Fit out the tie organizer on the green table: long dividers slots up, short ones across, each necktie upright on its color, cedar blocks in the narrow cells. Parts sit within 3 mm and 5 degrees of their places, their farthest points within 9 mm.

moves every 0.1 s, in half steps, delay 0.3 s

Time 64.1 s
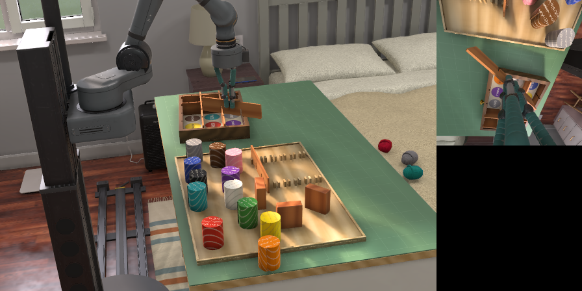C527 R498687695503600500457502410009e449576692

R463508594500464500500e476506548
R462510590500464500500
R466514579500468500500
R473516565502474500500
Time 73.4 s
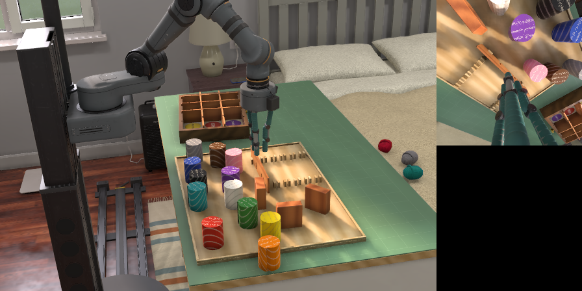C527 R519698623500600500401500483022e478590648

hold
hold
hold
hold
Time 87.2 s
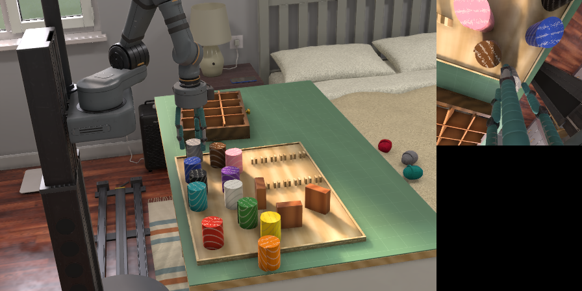C527 R470704653500600500475500403055e446579671

hold
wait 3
R500476500
R503452505
R509444525
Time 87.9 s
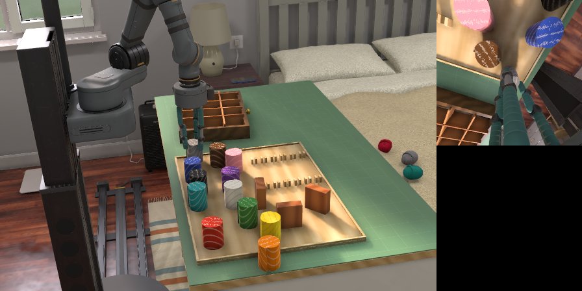C527 R470704653500600500475500403041e446579671

R517448550
R526458574
R530468590
R531476596
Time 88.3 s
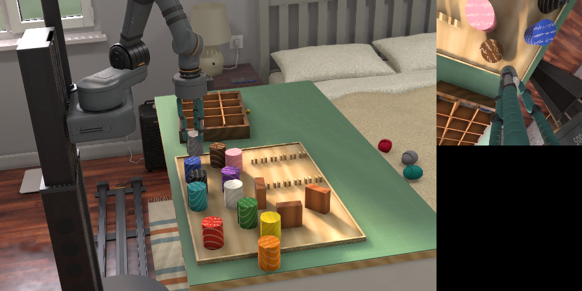C527 R471695656500600500475500403041e439575679

R533482597
R533488597
R536490599
R536492599
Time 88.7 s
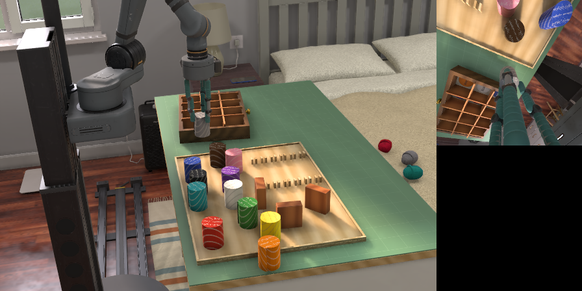C527 R478688676500600499475499403041e436574689

R534494599
R534496601e517522543
R536498601
R534500599
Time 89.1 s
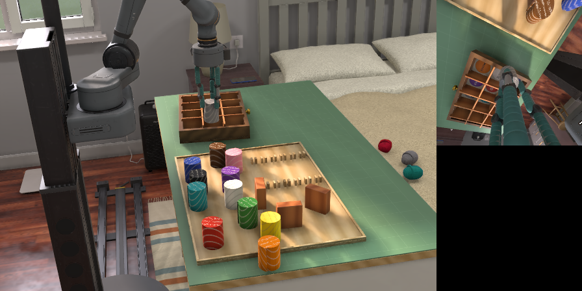C527 R485685698500600500475500403041e439576698

R536502599
R535504597
R534506593502500498500
R530508582
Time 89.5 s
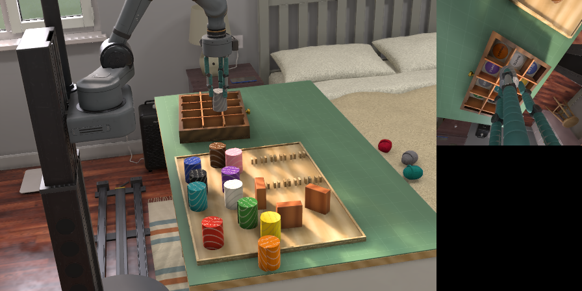C527 R492685720500600500475500403041e444581708

R524512564
R517516539
R510520518
R506514507
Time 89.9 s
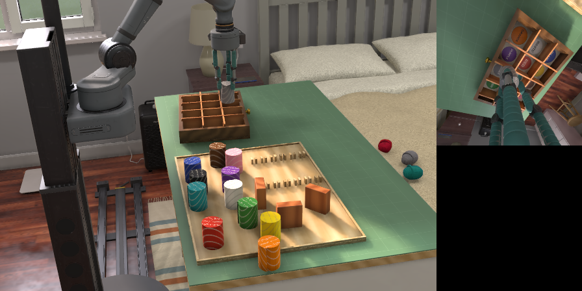C527 R499686739500600500475500403041e451588717

hold
hold
hold
hold
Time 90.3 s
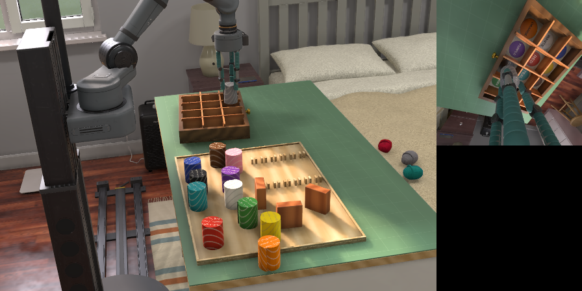C527 R501689743500600500475500403041e453590719

hold
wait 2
R500522498
R500546498
R500556498
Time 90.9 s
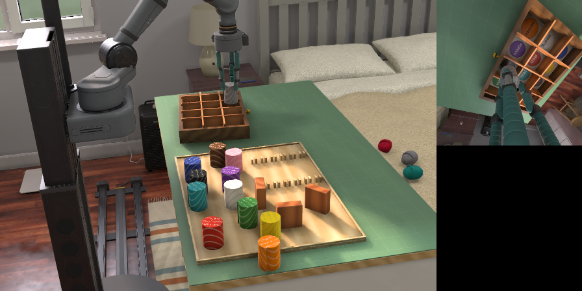C527 R501689743501600501475501403041e452590719

R502552500
R500540500
R500526500502500500518
R500512500
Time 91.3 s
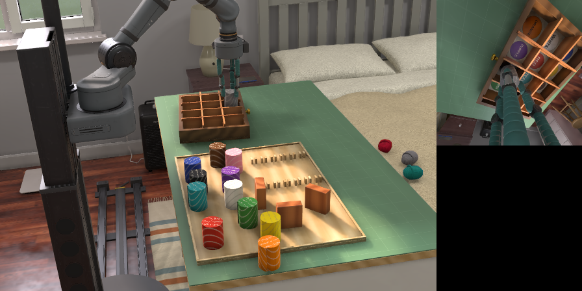C527 R501699743500600500475501403041e456594721

hold
hold
hold
hold
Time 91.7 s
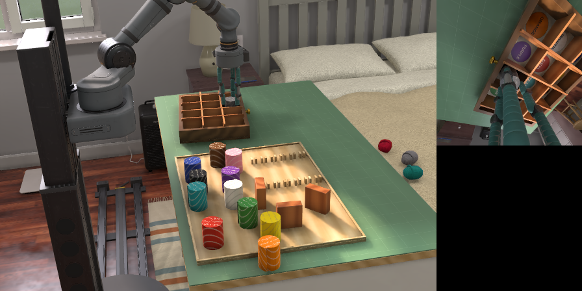C527 R501704743501600501475501403053e457596721

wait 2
R500476500
R499456496500500500510
R496456480
R491468459
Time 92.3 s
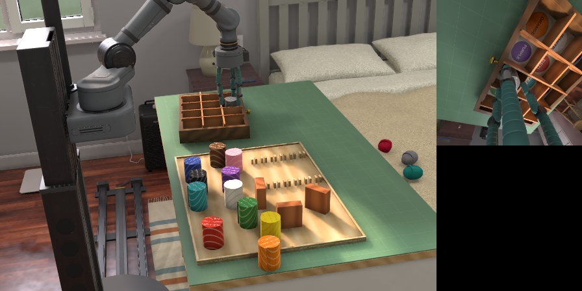C527 R501703743501600501475501403059e456595721

R489480431
R484490407
R482494396
R482494396e481478449
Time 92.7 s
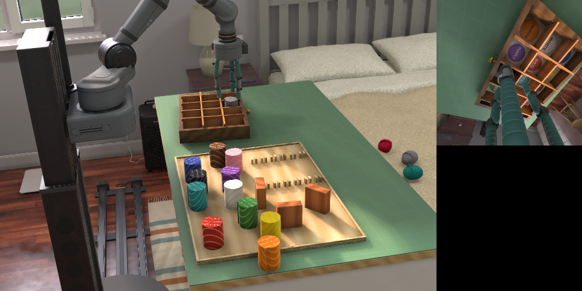C527 R500695737501600501475502403069e452588714

R480496396e483482450
R480498396e488484452
R481498394
R482498396
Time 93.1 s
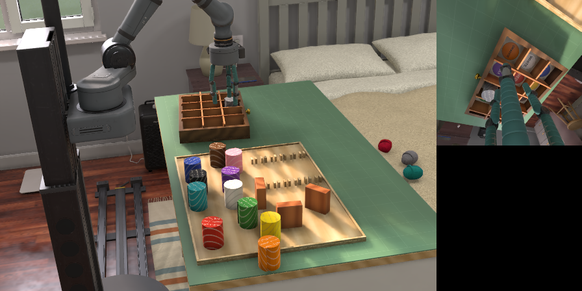C527 R496693714501600502475502403069e448583703

R482498396
R482498396
R481500394
R481500394
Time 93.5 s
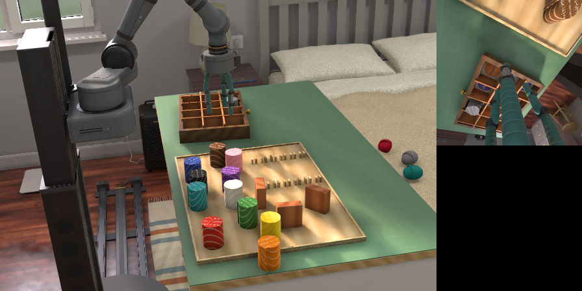C527 R491693691501600502475502403069e446579692

R482500396
R482500396
R482502396
R482502396
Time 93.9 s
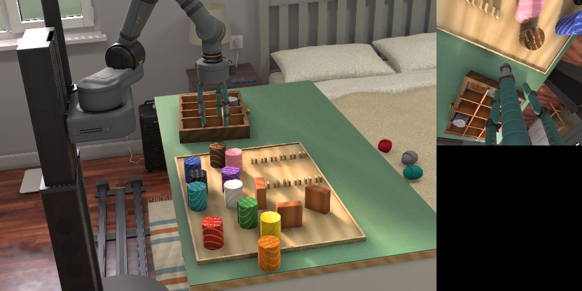C527 R487692667501600501475502403069e446577680

R482502396
R482502396
R483502393e509516439
R484502395
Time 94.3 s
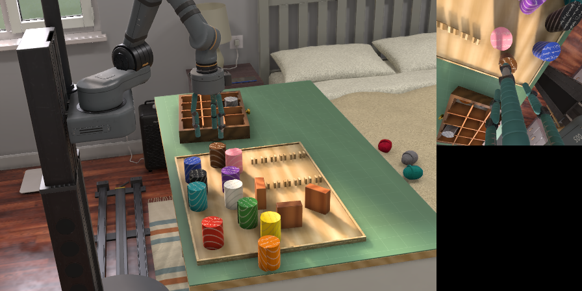C527 R482693644501600501475501403069e449578668

R482504397
R483506401
R485508413
R487508429
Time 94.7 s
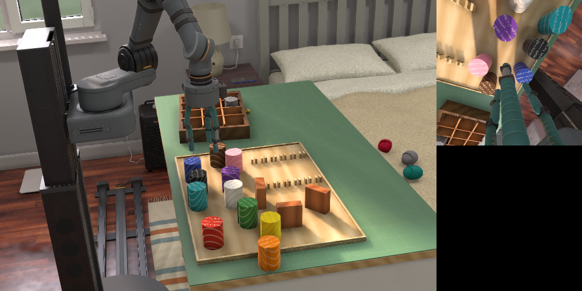C527 R478693621500600501475501403069e451581654

R492512455
R496514474
R499508488
R500502498
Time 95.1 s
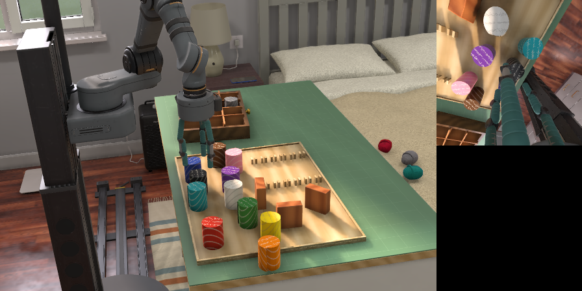C527 R475695603500600501475501403069e453584642

R498500500498500500500
hold
hold
hold
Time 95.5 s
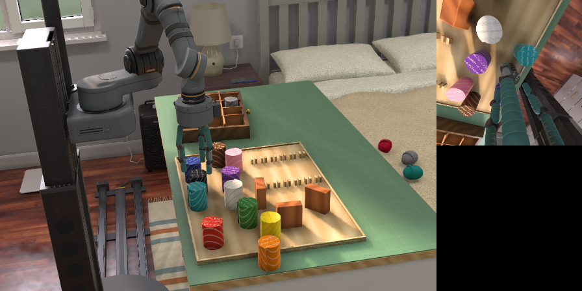C527 R474697601500600500475500403069e453585641

R498518500
R496534501
R496534501
R498528500
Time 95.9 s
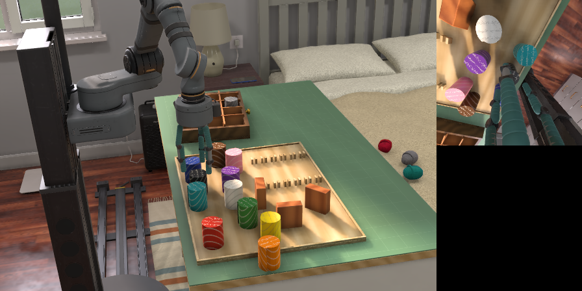C527 R474698601500600500475500403069e453586640

R500516500
hold
hold
R500500500500500500473
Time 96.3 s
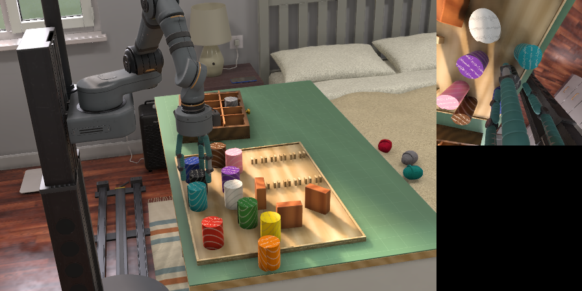C527 R474704601500600500475500403069e454588638

hold
hold
hold
hold
hold
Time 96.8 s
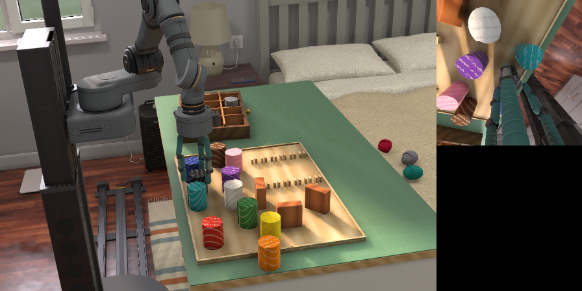C527 R474704601500600500475500403061e454588638

R500500500500500500497
hold
hold
hold
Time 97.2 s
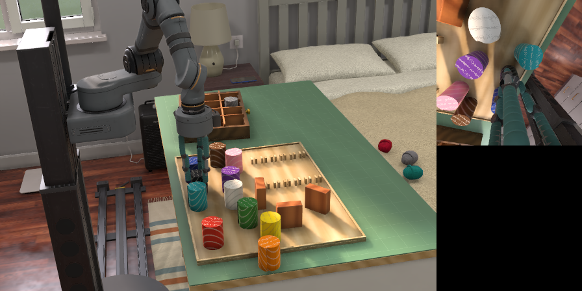C527 R474704601500600500475500403042e454588638

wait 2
R500474500
R500446500
R500428500
R501422504
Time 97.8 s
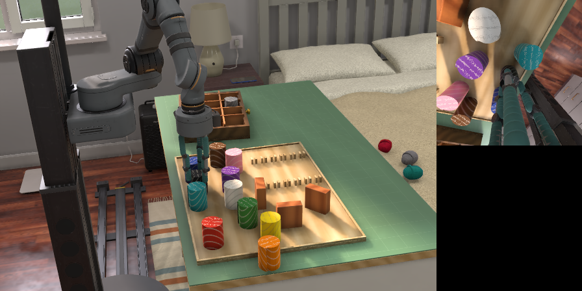C527 R474704601500600500475500403040e454587639

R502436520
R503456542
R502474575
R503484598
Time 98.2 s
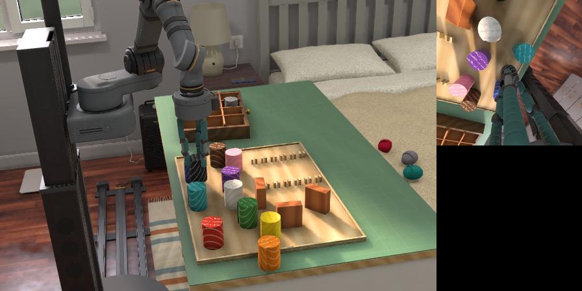C527 R474688601500600499475499403040e450580646

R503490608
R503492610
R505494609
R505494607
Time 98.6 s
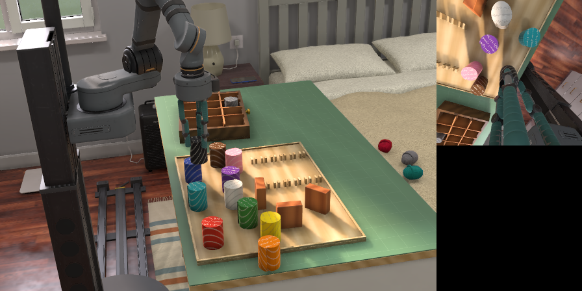C527 R475683619500600499475499403042e445576662

R505496607
R503496610
R503496610
R505498609
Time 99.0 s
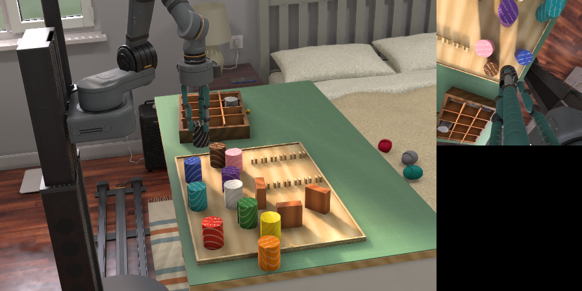C527 R476681643500600499475499403039e438573677

R505498609502500500503
R505498607
R505498607
R505498607
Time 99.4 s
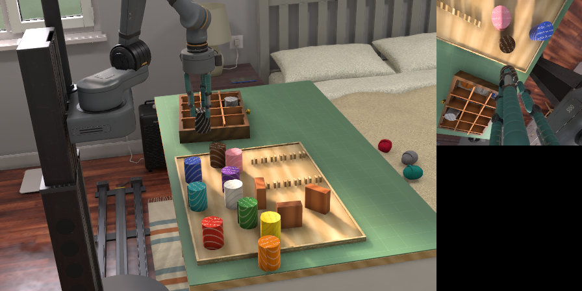C527 R477681667500600499475499403040e432572688

R505500609
R505502609
R507500609e501512541
R507500607
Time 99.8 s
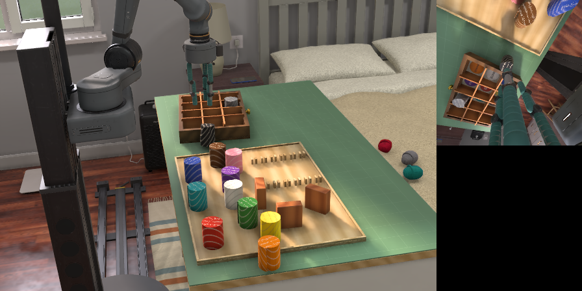C527 R478680691500600499475500403043e429573695

R505502607
R507504609
R509504609
R507504609502500498500
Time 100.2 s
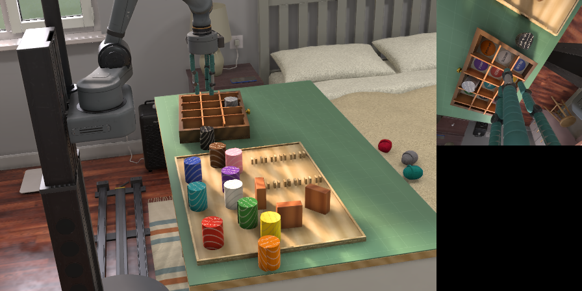C527 R479680716500600500475500403043e430576705

R507504607
R508506603
R507506591
R508508574
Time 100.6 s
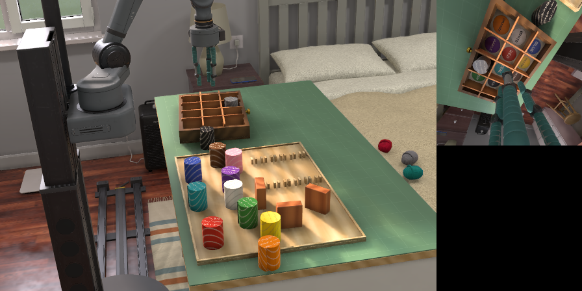C527 R480681740501600499475500403043e434581716

R506514548
R505518523
R504512507
hold
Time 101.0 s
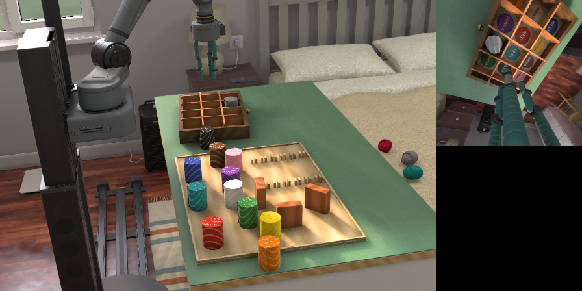C527 R481683758501600500475500403043e438586726

hold
hold
hold
R502490481500500500527
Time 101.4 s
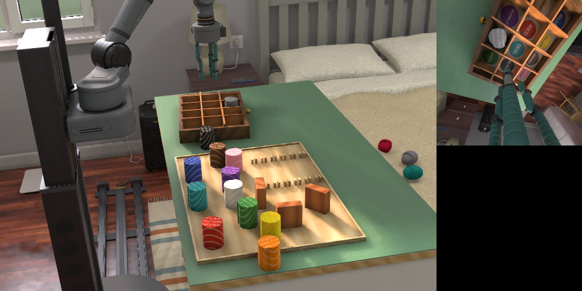C527 R481685760501600500475501403043e438587726

R501482459
R499484431
R497490409
R496496396
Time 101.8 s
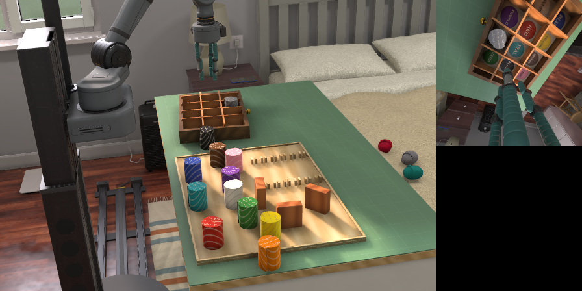C527 R482684758501600501475501403046e437585723

R498500394e483482450
R498502394498500502500
R496504396
R498508396
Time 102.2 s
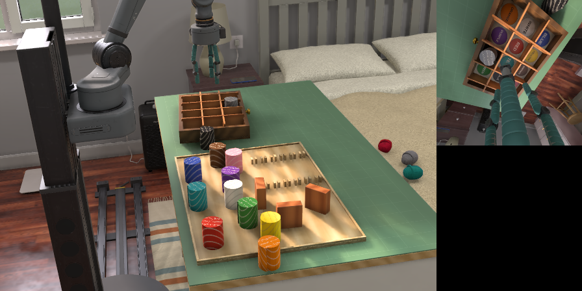C527 R481682737502600501475502403070e433579712

R498510394
R496514395
R496518396
R499524402
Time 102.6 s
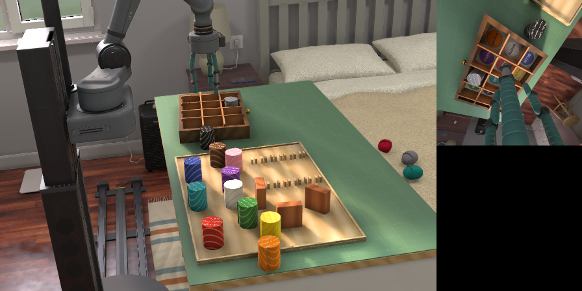C527 R480683714501600501475502403070e432575702

R499530408
R498536425
R498538445
R500536469
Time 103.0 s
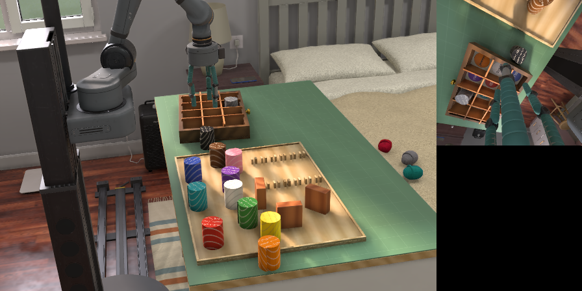C527 R480688692501600501475501403070e435575693

R499530488
R499518496
hold
hold
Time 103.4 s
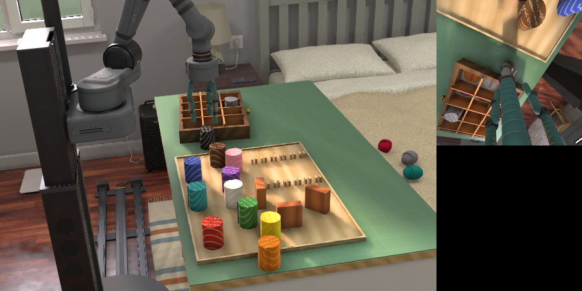C527 R479696682500600501475501403070e442577689

hold
hold
R502500500500494500500
R502504502500490500500
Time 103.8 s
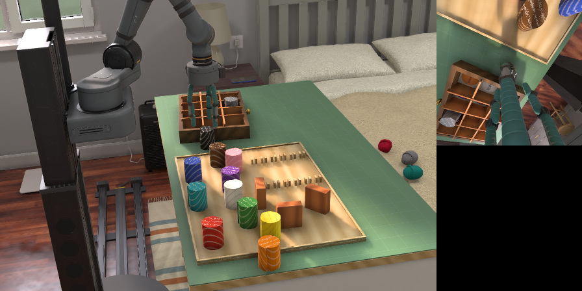C527 R479697681501600500475500403070e442577689

R502512502500490502500
R500520502500492502500
R500528500500496500500e514516499
R500532500
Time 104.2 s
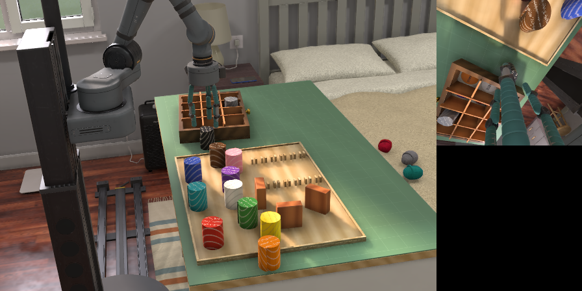C527 R479698681500600500480500402070e444578689

R498530500
R500526500
R500516500
hold
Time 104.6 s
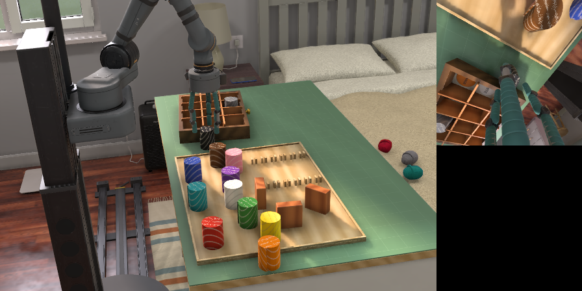C527 R479705682500600500482500402069e448581688

hold
R500502500500500500470
hold
hold
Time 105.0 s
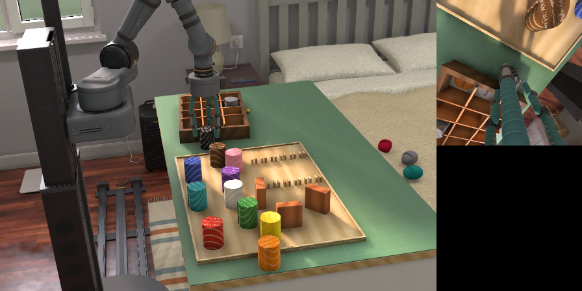C527 R479707681500600500482500402070e449582688

hold
hold
R499502494
hold
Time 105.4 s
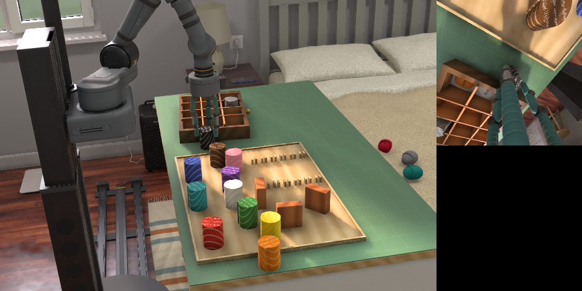C527 R479707682500600501482501402050e449582688

hold
hold
hold
hold
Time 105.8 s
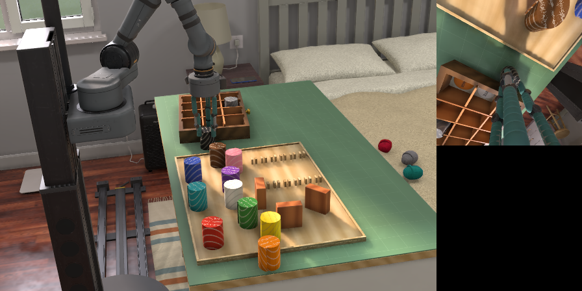C527 R479707681500600500482500402040e449582688

R500476500
R500448502
R501426506
R501418516
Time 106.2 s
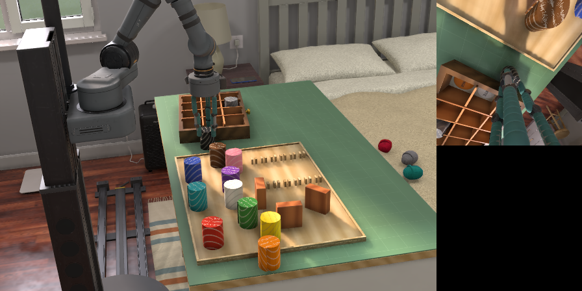C527 R479705682500600500482500402040e448581688

R502426547500502500500
R502438575
R502454596500502502500
R502468604500504502500
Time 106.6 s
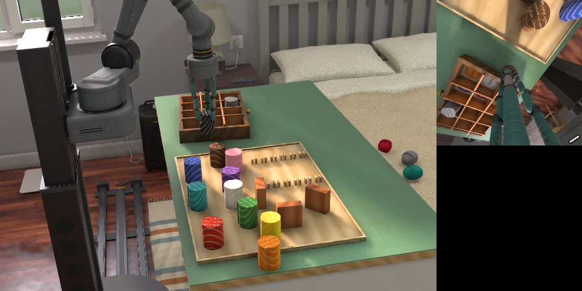C527 R480688686501600500481500402040e435575692

R502478606
R503484608502502500500
R503488608502504500500
R501492608
